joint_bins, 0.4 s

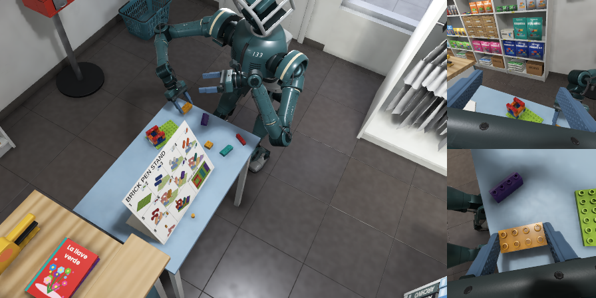R joints 58 56 -64 111 -79 69 -48, 408 -126 43, -6 61 -79, 100 9 0, 62. L joints 62 28 -26 129 -122 74 6, 446 32 363, 63 -75 -20, -77 -56 -31, 110. Torso joints 281. Base. Camera 1188 724 1447, -43 -33 -84, -66 75 5

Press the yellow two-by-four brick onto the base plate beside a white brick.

131 128 127 136 96 107 194 125 128 128 128 128 128 128 128 255 128 128 128 128
